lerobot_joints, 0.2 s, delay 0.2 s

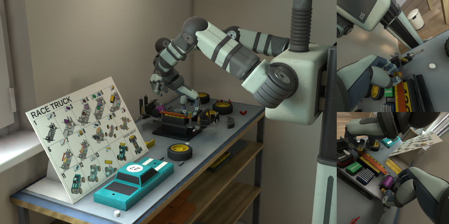R joints 105 -1 24 35 -38 -72 -39, 584 -13 143, -21 -7 -98, 4 100 -8, 15, tips 14 20 91, 14 59 91, 5 37 62, -8 34 55. L joints 127 4 26 87 -7 -69 -128, 434 52 110, 2 0 -100, 89 46 1, 11, tips 14 -28 104, 20 -51 105, 5 -51 105, -9 -34 51. Torso joints 677. Base. Camera -367 1640 772, 46 -82 -35, -87 -49 -1
{"right_j1.pos": 105.4, "right_j2.pos": -0.7, "right_j3.pos": 24.0, "right_j4.pos": 35.2, "right_j5.pos": -37.9, "right_j6.pos": -71.9, "right_j7.pos": -39.1, "right_grip.pos": 19, "right_thumb_x.pos": 13.7, "right_thumb_y.pos": 19.8, "right_thumb_z.pos": 90.9, "right_index_x.pos": 14.1, "right_index_y.pos": 58.6, "right_index_z.pos": 91.3, "right_middle_x.pos": 5.4, "right_middle_y.pos": 36.8, "right_middle_z.pos": 62.3, "right_ring_x.pos": -8.2, "right_ring_y.pos": 33.8, "right_ring_z.pos": 55.3, "left_j1.pos": 126.8, "left_j2.pos": 4.2, "left_j3.pos": 26.5, "left_j4.pos": 87.5, "left_j5.pos": -6.9, "left_j6.pos": -68.8, "left_j7.pos": -127.8, "left_grip.pos": 13, "left_thumb_x.pos": 13.6, "left_thumb_y.pos": -27.5, "left_thumb_z.pos": 104.1, "left_index_x.pos": 20.4, "left_index_y.pos": -51.1, "left_index_z.pos": 105.4, "left_middle_x.pos": 5.2, "left_middle_y.pos": -50.8, "left_middle_z.pos": 105.2, "left_ring_x.pos": -8.7, "left_ring_y.pos": -34.1, "left_ring_z.pos": 51.2, "t1.pos": 676.6, "forward.pos": 0.0, "left.pos": 0.0, "turn_left.pos": 0.0}

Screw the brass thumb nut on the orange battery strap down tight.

{"right_j1.pos": 105.5, "right_j2.pos": -0.8, "right_j3.pos": 23.9, "right_j4.pos": 35.3, "right_j5.pos": -37.9, "right_j6.pos": -71.8, "right_j7.pos": -39.1, "right_grip.pos": 19, "right_thumb_x.pos": 13.9, "right_thumb_y.pos": 19.0, "right_thumb_z.pos": 90.9, "right_index_x.pos": 14.1, "right_index_y.pos": 58.7, "right_index_z.pos": 91.3, "right_middle_x.pos": 5.4, "right_middle_y.pos": 36.9, "right_middle_z.pos": 62.4, "right_ring_x.pos": -8.2, "right_ring_y.pos": 33.4, "right_ring_z.pos": 55.1, "left_j1.pos": 127.0, "left_j2.pos": -7.2, "left_j3.pos": 19.4, "left_j4.pos": 81.0, "left_j5.pos": -14.9, "left_j6.pos": -79.7, "left_j7.pos": -143.6, "left_grip.pos": 0, "left_thumb_x.pos": 13.2, "left_thumb_y.pos": -44.7, "left_thumb_z.pos": 97.5, "left_index_x.pos": 18.1, "left_index_y.pos": -41.4, "left_index_z.pos": 101.5, "left_middle_x.pos": 5.1, "left_middle_y.pos": -42.8, "left_middle_z.pos": 101.2, "left_ring_x.pos": -8.7, "left_ring_y.pos": -34.6, "left_ring_z.pos": 48.8, "t1.pos": 676.5, "forward.pos": -0.1, "left.pos": 0.1, "turn_left.pos": 0.0}
